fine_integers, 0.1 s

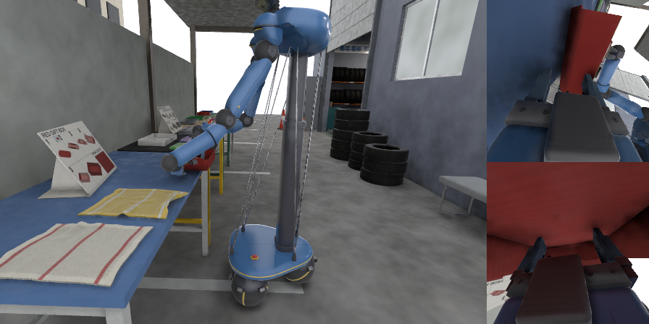R 468 -12 821, 4 67 -74, -100 6 0, 94. L 480 211 853, -6 -94 -34, -2 -34 94, 62. Base. Camera 195 1505 1232, -2 -97 -26, -100 1 3
46840,-1177,82105,-17300,18345,6708,9352,47983,21055,85274,19131,-641,-434,6159,0,0,0

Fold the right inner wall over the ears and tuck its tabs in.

46849,-1177,81583,-17341,18394,6662,9352,47961,19209,85841,18953,-591,-486,6159,-9,6,1
